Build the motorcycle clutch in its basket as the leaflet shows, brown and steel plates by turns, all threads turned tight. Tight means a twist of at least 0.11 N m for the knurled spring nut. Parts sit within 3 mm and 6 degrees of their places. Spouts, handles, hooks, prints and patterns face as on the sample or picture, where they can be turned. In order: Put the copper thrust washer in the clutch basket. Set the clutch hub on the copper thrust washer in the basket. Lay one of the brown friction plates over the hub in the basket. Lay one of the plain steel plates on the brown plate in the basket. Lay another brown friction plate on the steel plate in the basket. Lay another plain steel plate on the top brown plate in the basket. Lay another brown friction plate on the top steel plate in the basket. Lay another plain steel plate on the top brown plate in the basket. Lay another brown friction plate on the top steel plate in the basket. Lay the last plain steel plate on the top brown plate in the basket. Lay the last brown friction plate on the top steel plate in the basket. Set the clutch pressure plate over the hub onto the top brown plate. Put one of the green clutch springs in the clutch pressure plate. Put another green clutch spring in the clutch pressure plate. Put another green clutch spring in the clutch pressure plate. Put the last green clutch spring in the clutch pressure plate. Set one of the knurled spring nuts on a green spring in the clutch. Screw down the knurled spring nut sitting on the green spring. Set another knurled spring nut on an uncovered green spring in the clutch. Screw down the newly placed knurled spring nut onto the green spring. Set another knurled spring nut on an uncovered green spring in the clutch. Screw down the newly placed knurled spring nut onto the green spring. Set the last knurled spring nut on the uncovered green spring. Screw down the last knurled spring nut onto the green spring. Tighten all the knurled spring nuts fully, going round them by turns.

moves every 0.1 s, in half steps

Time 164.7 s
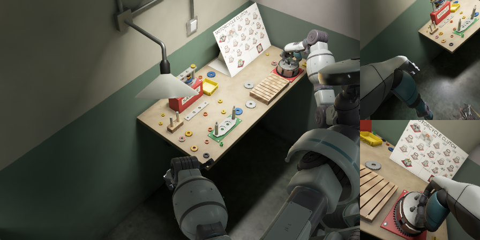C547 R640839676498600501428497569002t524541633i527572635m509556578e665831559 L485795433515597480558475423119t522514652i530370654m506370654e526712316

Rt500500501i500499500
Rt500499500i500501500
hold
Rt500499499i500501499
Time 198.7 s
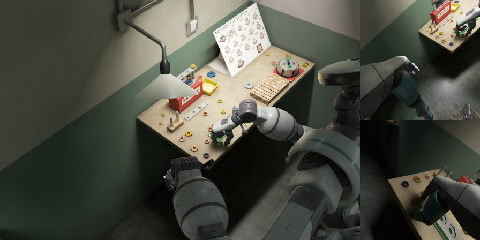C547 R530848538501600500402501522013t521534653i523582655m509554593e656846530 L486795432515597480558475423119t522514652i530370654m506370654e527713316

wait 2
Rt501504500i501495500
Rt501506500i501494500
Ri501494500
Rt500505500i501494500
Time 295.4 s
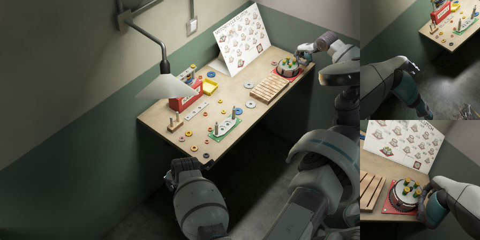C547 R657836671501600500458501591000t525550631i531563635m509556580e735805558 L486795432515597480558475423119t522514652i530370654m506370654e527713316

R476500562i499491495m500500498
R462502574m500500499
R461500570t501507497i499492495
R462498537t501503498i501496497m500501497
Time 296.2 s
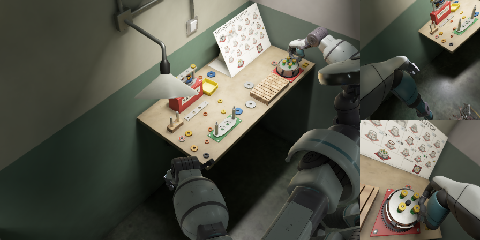C547 R649836679501600500457501590000t521549631i528566635m509556580e726803568 L486795433515597480558475423119t522514652i530370654m506370654e527713316

R527502443t503502500i501496498m500499505
R525500443t504506497i502491495m500500502
R522502444t502508496i503484492m500500499
R523502469i502488493m500501497
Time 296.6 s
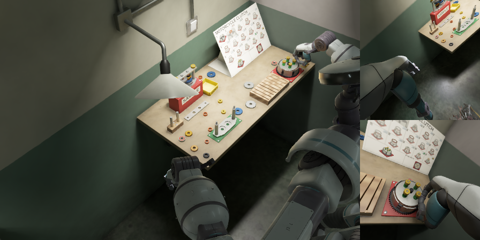C547 R656836670501600500459500591000t524551631i532565635m509555582e735805559 L486795433515597480558475423119t522514652i530370654m506370654e527713316

R516502501t501505498i500490494m500500497
R493504533i498492496m500501497
R476500562
R466500576t502508497
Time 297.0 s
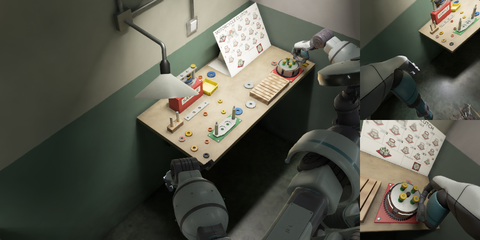C547 R653837678501600499457501590000t524550631i530563635m509556579e732803564 L485795432515597480559475423119t522514652i530370654m506370654e527713316

R465502571t501505498i500494496m500500498
R464500538t501501500i499498499m500501497
R465498498t500498501i499501500m500500499
R484498468t501497501i500501500m500499503
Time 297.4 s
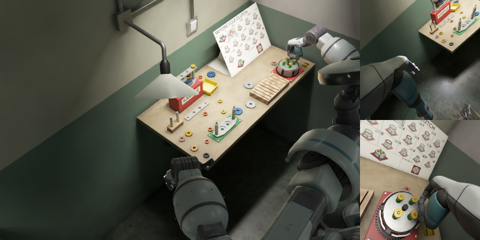C547 R646837684501600499457501590000t522549632i528565636m509556577e724801571 L486795432515597480558475423119t522514652i530370654m506370654e527713316

R507500452m500498506
R522502444m500499506
R527502441t503499500i501498498m500499505
R526502439t503502499i501494496m500500502
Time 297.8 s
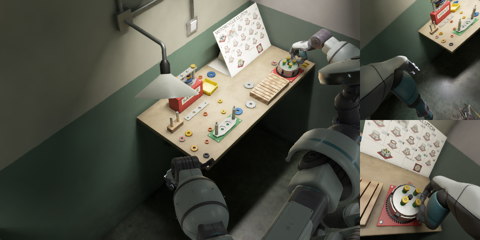C547 R651836675501600500457500590000t523549631i528575638m509554584e731803564 L486795433515597480558475423119t522514652i530370654m506370654e527712316

R527502443t503507497i502484492m500500499
R529506465i503476489m500500497
R528506489i503478489m500500496
R518498503i502489493m500501497
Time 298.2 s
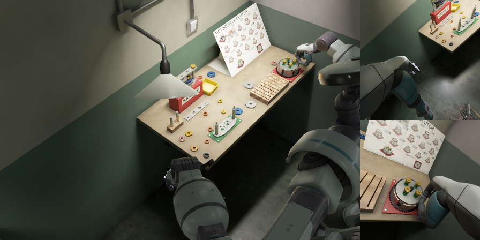C547 R657837670501600500457501591000t524551630i528565636m509555581e736804559 L486795432515597480558475423119t522514652i530370654m506370654e527713316

R507500504i502490494m500501498
Rt501506498m500501498
hold
Rt501502500i502494496m500501497
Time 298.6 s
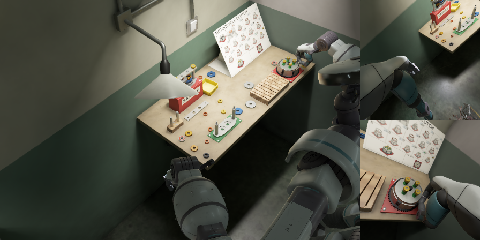C547 R658837670501600499457501590000t524551631i528565636m509556579e737803558 L486795432515597480558475423119t522514652i530370654m506370654e527713316

Rt500498502i501498499m500501497
R500498500t500497502i501499499m500500501
Rm500499505
Rm500498506
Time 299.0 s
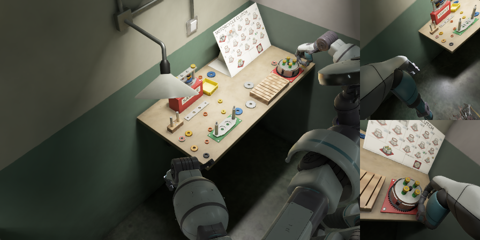C547 R658837670501600500457501590000t524549632i528566636m509556580e737803559 L486795432515597480558475423119t522514652i530370654m506370654e527713316

Rt500499500m500499505
Rm500499503
Rm500500502
R500496500t500502499i500497498m500500502
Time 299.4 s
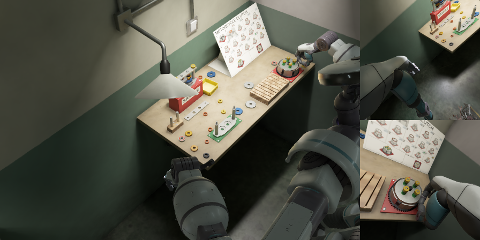C547 R658837670501600499457501590000t524548632i529565636m509555584e737803559 L486795432515597480558475423119t522514652i530370654m506370654e527713316

R496492499t501506498i501494496m500500501
R490494514t501509496i501491494m500500498
R480504542t501504498i501495497m500500496
R471508566t500499501i500499500
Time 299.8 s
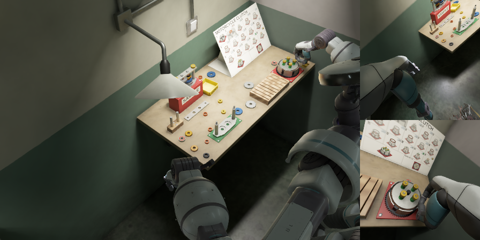C547 R654836676501600499457501590000t524549631i528564635m509555582e734802562 L486795432515597480558475423119t522514652i530370654m506370654e527713316

R464506575t500498501i500501500m500501497
R463502556t500498501i500501500m500500501
R462500518m500500502
R474500482t501501500i501498499m500499504
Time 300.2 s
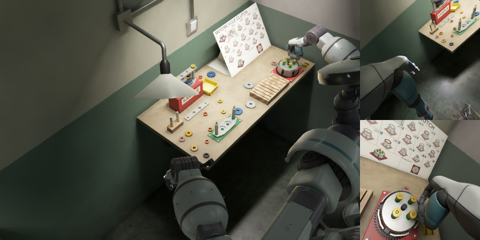C547 R647837685501600499457502590000t523548632i528566635m509555582e725800572 L485795432515597480558475423119t522514652i530370654m506370654e527713316

R498498458t501506498i501494497m500500502
R517500447t503508496i502491495m500500499
R525504441t503504497i501492495m500500496
R528504439e539518451
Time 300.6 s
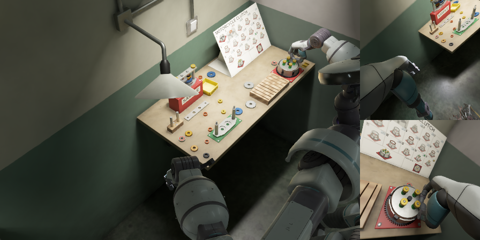C547 R651836676501600500457500590000t522554629i530569636m509555581e731801566 L486795433515597480558475423119t522514652i530370654m506370654e527712316

R526504437t504503498i500488494m500501497
R527506448
R529508471m500501499
R518504488i496487492
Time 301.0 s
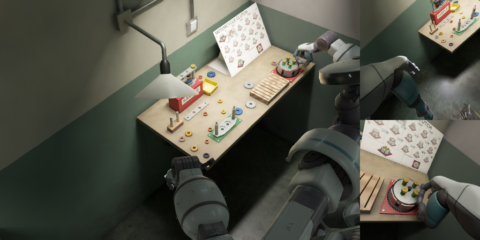C547 R658836670500600499459501591000t524551631i534563635m509556579e737803559 L486795432515597480558475423119t522514652i530370654m506370654e527713316

R503502497t501505498i495491494
hold
Ri501492495
hold
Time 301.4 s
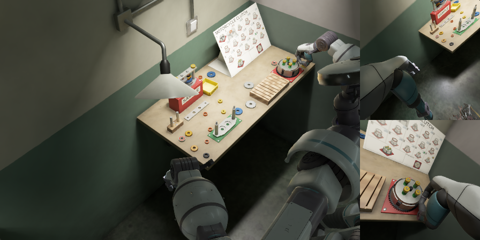C547 R657837670501600499457501590000t523550631i530563635m509556579e737803558 L485795432515597480558475423119t522514652i530370654m506370654e527712316

Rt503505498i501494496m500501498
Rt501500500i498498499m500501497
R501500498t501498501i498501500m500500499
R502500501t501498501m500499503
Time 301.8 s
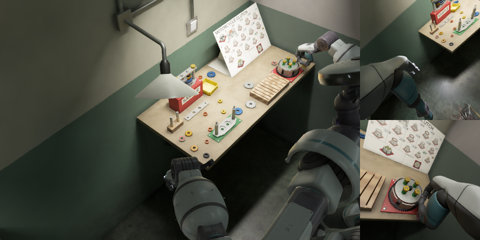C547 R658837670501600500457501590000t523549631i529565635m509556577e737803558 L486795432515597480558475423119t522514652i530370654m506370654e527712316

Rt501498501i500501500m500498505
Rm500499506
hold
Rt502504498i501495497m500500503
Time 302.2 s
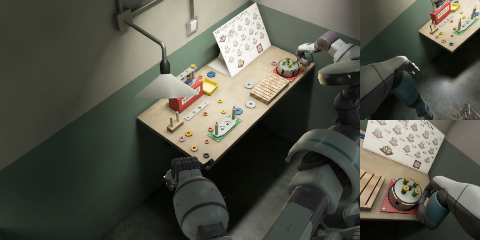C547 R658837670501600499457501590000t523547632i529565635m509555583e737803558 L486795432515597480558475423119t522514652i530370654m506370654e527712316

R498496499t502510496i502490494
R495490496500498500500t503515492i503486490m500500499
R487468494500482500500t502510495i501491494m500500496
R482450491500464500500t501505497i499496497
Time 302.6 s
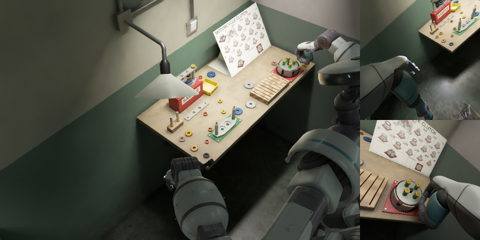C547 R656832670501600500449501586000t523550631i528563634m509555582e738801559 L486795432515597480558475423119t522514652i530370654m506370654e527713316

R476452489500452500500t501500500i501500500m500500496
R471470485499446502500t501496501i501503501m500500497
R469486485498444501500m500501499
R467494484498444501500m500500503
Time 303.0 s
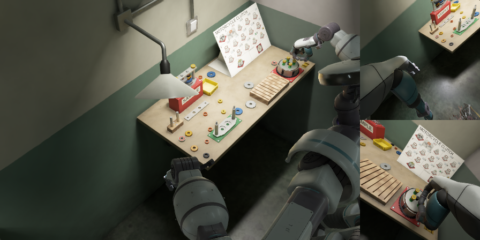C547 R650826666502600500420501560000t524547632i529566635m509555579e739793565 L486795432515597480558475423119t522514652i530370654m506370654e527713316

R466500486498444501500t501502499i500498499m500500505
R465508484499444502500t501510496i501491495
R467522484500444500500t502516492i502485491m500500501
R469534485498446499500t502512494i502489493m500500497
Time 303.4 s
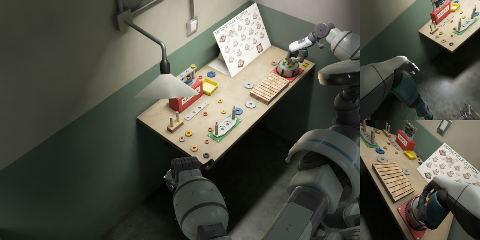C547 R643829663502600501402501522000t523550631i529563633m509555583e735790571 L486795432515597480558475423119t522514652i530370654m506370654e527713316

R476542489498458501500t502507497i501493496
R483542493498474501500t502502499i502498499m500500496
R493528496500488500500t501497501i501502501m500500497
R498508499500496500500t500496501i498504501m500501498
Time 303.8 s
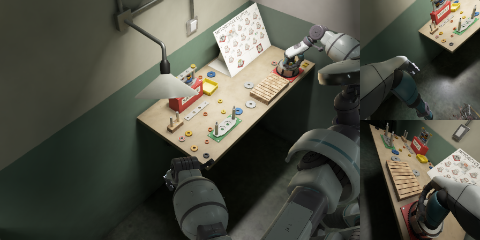C547 R640836662501600500400501505000t524548631i530565634m509555578e729792574 L486795432515597480558475423119t522514652i530370654m506370654e527713316

R501500498m500500502
Rt500501499i500499499m500500505
Rt501509496i501491495
Rt503515493i503485492m500500502
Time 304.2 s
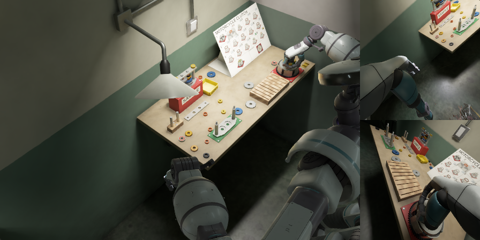C547 R640836661501600500400501505000t524549630i529564633m509555583e729792574 L486795432515597480558475423119t522514652i530370654m506370654e527713316

R499502502m500500498
R498502501t502508496i502492496m500500496
Rt501504498i502497498
Rt501499500i501501500m500500497
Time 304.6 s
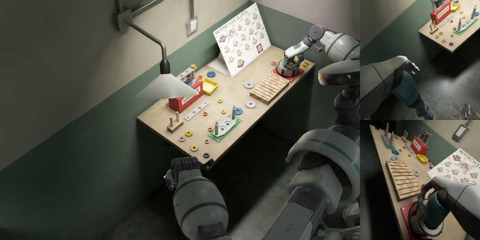C547 R639836662501600500400501505000t524549631i532563633m509555579e729792574 L486795432515597480558475423119t522514652i530370654m506370654e527713316

Rt500496501i497505502m500501497
Rm500501500
R520502502m500500504
R553504505t501504499i501496498m500499506
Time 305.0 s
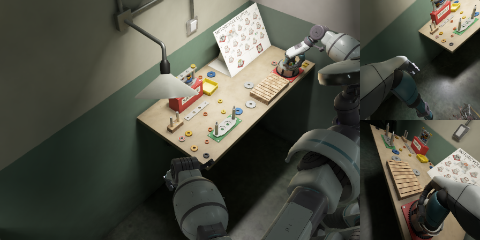C547 R642837662501600500400501505000t524546631i529567635m509556580e730792574 L485795432515597480558475423119t522514652i530370654m506370654e527712316

R561504513t502510496i502490495m500499504
R537502529t502511495i501489494m499500500
R497500532t501507497i499494497m500500496
R463500521t500502500i497500500
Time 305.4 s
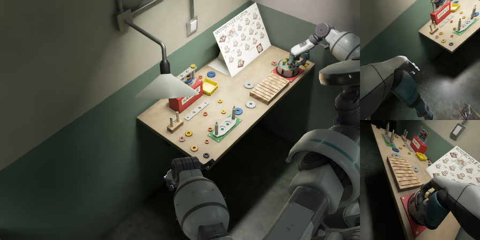C547 R647837667501600499400501504000t524549631i532562633m509555580e730791574 L486795432515597480558475423119t522514652i530370654m506370654e527712316

R445500505t499497501i496504502m500500497
R439500503t500497501m500501500
R437504503i499503501m500500503
R436502505t500502500i500499500m500499505
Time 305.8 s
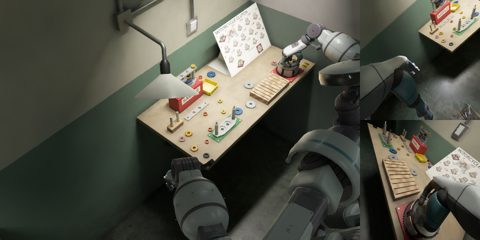C547 R636836666501600500400501505003t527537635i529566635m509555580e724792577 L486795432515597480558475423119t522514652i530370654m506370654e527713316

R448506493t499513496i501493497m500499504
R469506479t497520492i501491495m500500501
R488504476t498518493m500501498
Ri500496498m500501497
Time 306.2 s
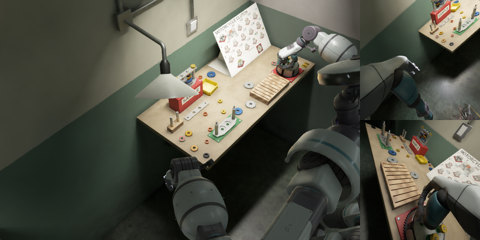C547 R630837662501600500400501505000t525547632i530562633m509555582e723794577 L485795432515597480558475423119t522514652i530370654m506370654e527713316

R502500494m500501497
Ri500494497
Rt500507496i500496498m500501497
Rt500502498i499500500m500501497
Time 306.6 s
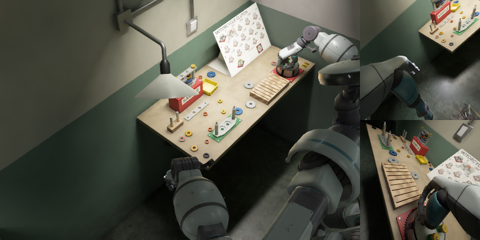C547 R631837661501600500400501505000t525548633i529563633m509556578e724794577 L486795432515597480558475423119t522514652i530370654m506370654e527713316

R499496502t499499499i499503501m500500498
R499478502m500499503
R501458504m500498505
R501452504t500502499i500499500m500499506
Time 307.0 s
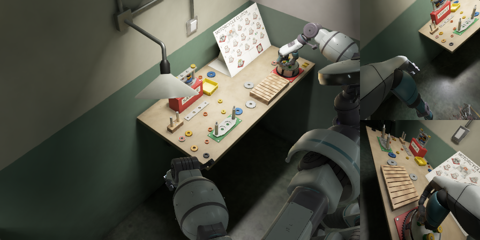C547 R631831662501600500400501505000t524547632i529565634m509555581e724792578 L486795432515597480558475423119t522514652i530370654m506370654e527713316

R501458504t501506497i501495497
R499476504t502509496i502492496m500500501
R499492502t501507497i501494497m500500496
Rt500502500i500499500m500500496
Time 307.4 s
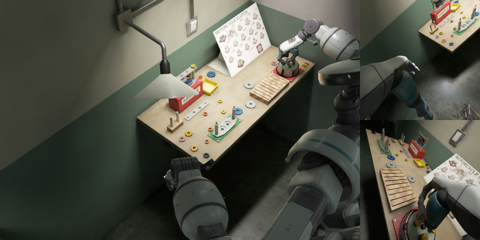C547 R631827663501600500400501505000t524549631i530563634m509555581e724790579 L486795432515597480558475423119t522514652i530370654m506370654e527713316

Rt499498501i498502501
Rt500498501i499502501m500501499
Rt500494505i499508508m500499505
Rt498480516i498528519m499500529
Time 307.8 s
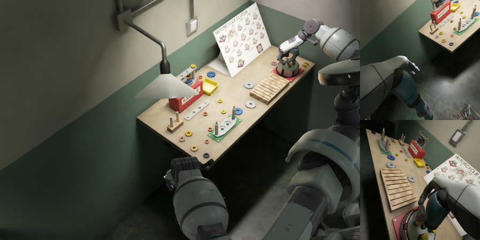C547 R631827663501600500400501505000t524545635i528569640m509554582e724790579 L486795432515597480558475423119t522514652i530370654m506370654e527713316

Rt498460521i502551520m498519559
Rt499447514i505555509m499557566
Rt497459504i507535500m501574545
Rt501477499i504514498m502550517
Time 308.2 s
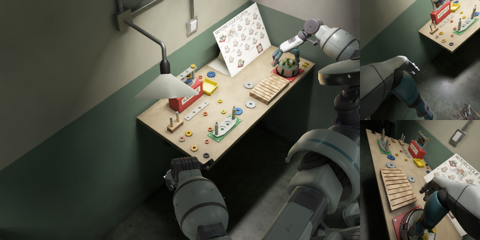C547 R631827663501600500400501505108t521492653i533627654m508613654e724790579 L486795432515597480558475423119t522514652i530370654m506370654e527713316

Rt500492499m501522502
Rt501496499i500503499m501511500
Ri500502499
Rt499500500
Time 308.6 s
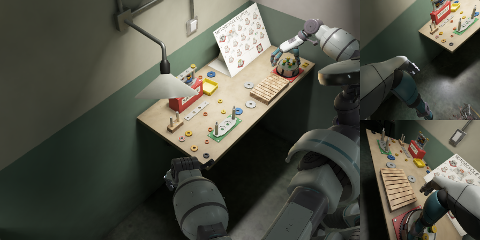C547 R631827663501600500400501505119t522485651i534630653m509630655e724790579 L486795432515597480558475423119t522514652i530370654m506370654e527713316

R504498501500502500500t500504502i500496501m500498500
R518492509500516500500t500508502i500492501m500495500
R534484518500530500500t500505501i500491501
R542482520500534500500t500505500i500494500m500496499
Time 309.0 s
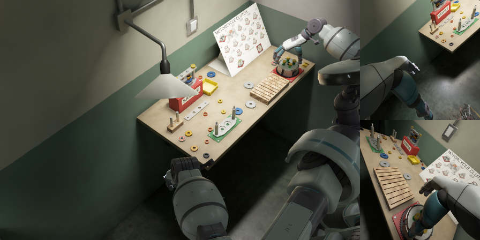C547 R636825665501600499402501519110t521493653i533621655m509625655e727789578 L486795432515597480558475423119t522514652i530370654m506370654e527712316

R539486517500530500500t500505500i500495500m500496500
R522492510502518501500t500505500i500495500m500495500
Rt500505500i500495500m500494500
Rt500505500i500495500m500495500
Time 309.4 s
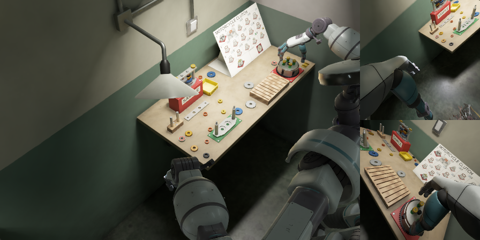C547 R640823667501600500405501530098t522499653i533615654m509619654e732788575 L486795432515597480558475423119t522514652i530370654m506370654e527712316

Rt500505500i500495500m500495500
Rt500505500i500495500m500495500
Rt500505500i500495500m500495500
Rt500505500i500495500m500495500
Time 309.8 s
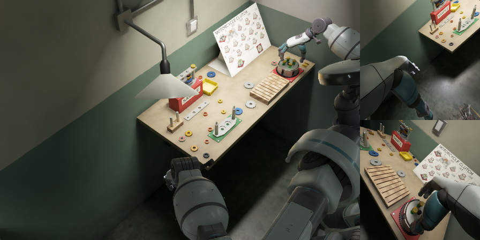C547 R640823667501600500405501530086t522505653i533609654m509613654e732788575 L486795432515597480558475423119t522514652i530370654m506370654e527713316

Rt500504500i500495500m500495500
Rt500504500i500495500m500495500
Rt500504500i500495500m500495500
Rt500504500i500495500m500495500
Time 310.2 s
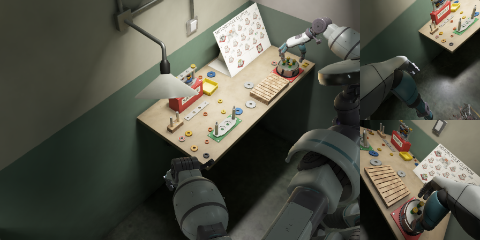C547 R640823667501600500405501530075t522509653i533603654m509607654e732788575 L486795432515597480558475423119t522514652i530370654m506370654e527713316

Rt500504500i500495500m500495500
Rt500504500i500495500m500495500
Rt500504500i500495500m500495500
Rt500504500i500495500m500495500
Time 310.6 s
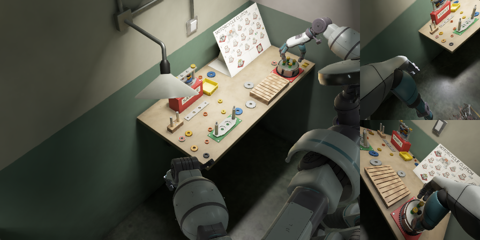C547 R640823667501600500405501530065t522514653i533597654m509601654e732788575 L486795432515597480558475423119t522514652i530370654m506370654e527713316

Rt500504500i500495500m500495500
Rt500504500i500495500m500495500
Rt500504500i500495500m500495500
Rt500504500i500495500m500495500
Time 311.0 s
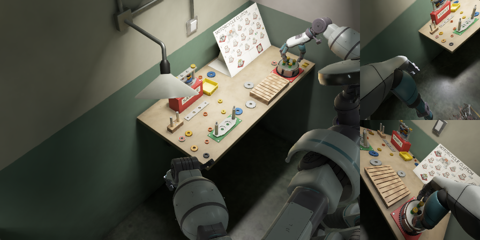C547 R640823667501600500405501530054t522519653i533591654m509595654e732788575 L486795432515597480558475423119t522514652i530370654m506370654e527713316

Rt500504500i500496500m500495500
Rt500504500i500495500m500495500
Rt500505500i500496500m500495500
Rt500505500i500496500m500495500
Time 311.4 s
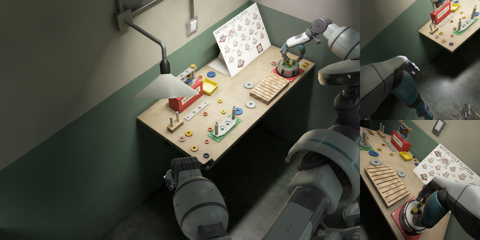C547 R640823667501600500405501530043t522524653i533585654m509589654e732788575 L486795432515597480558475423119t522514652i530370654m506370654e527713316

Rt500505500i500495500m500495500
Rt500505500m500495500
Rt500505500i500495500m500495500
Rt499505500i500495500m500495500
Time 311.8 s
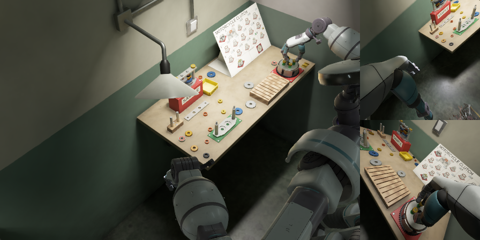C547 R640823667501600500405501530032t522529653i533580655m509583654e732788575 L486795432515597480558475423119t522514652i530370654m506370654e527713316

Rt499505500i500495500m500495500
Rt500505500i500495500m500495500
Rt500505500i500495500m500495500
Rt500505500i500495500m500495500
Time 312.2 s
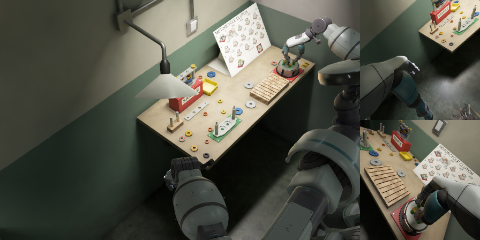C547 R640823667501600500405501530020t521535653i533574655m509577655e732788575 L486795432515597480558475423119t522514652i530370654m506370654e527713316

Rt500505500i500495500m500495500
Rt500505500i500495500m500495500
Rt500505500i500495500m500495500
Rt500505500i500495500m500495500
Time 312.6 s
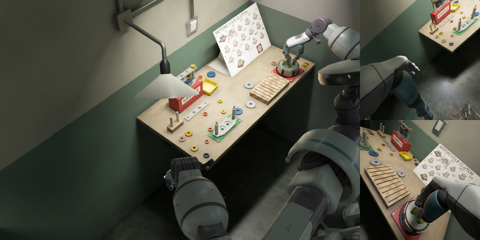C547 R640823667501600500405501530008t522541653i533568655m509570655e732788575 L486795432515597480558475423119t522514652i530370654m506370654e527713316

Rt500506500i500496500m500495500
Rt500506500m500495500
Rt500506500
Rt500506500
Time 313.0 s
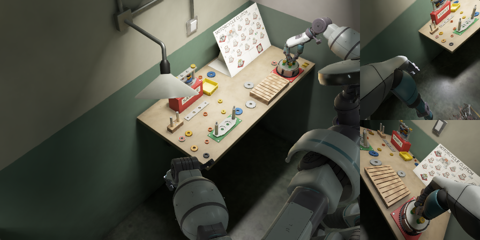C547 R640823667501600500405501530000t522548654i533565655m509565655e732788575 L486795432515597480558475423119t522514652i530370654m506370654e527713316

Rt500503499i500499499m500499499
Rt501510496i499495498m500494497
Rt502518493i498491497m499491496
Rt502524490i497488495m499489494
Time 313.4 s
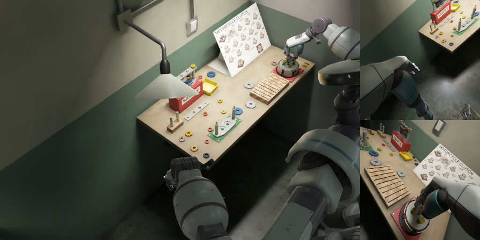C547 R640823667501600500405501530000t522552652i533563654m509562653e732788575 L486795432515597480558475423119t522514652i530370654m506370654e527713316

R500512500t501516494i498492497m499493497
R500524500t501508497i499496498m500497498
R500530500t499500500i501500500m500501501
R500528500500502500500t500499500i501500500m500502501
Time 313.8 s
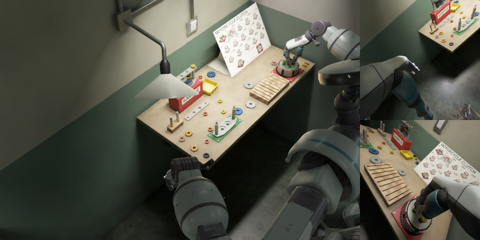C547 R640828667501600500405501530000t522551652i534564654m509563654e731789574 L486795432515597480558475423119t522514652i530370654m506370654e527713316

R500528500500506500500
R500530500500514500500e498522487
R502532501498540499500t500506498i499498499m500500501e490554468
R502532499496568499500t501507498i499497499m500500501e494566455
